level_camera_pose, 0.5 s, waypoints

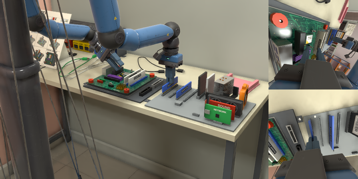R 145 607 1422, 0 100 0, 82 -1 -58, 5. L -90 597 1587, 64 62 -45, 51 -78 -36, 26. Base. Camera 1489, -1 42 91, 100 3 0
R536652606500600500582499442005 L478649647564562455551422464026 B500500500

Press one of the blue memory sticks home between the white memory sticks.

R536642606500600500582500442000 L477649647564563455551422463026 B500501500
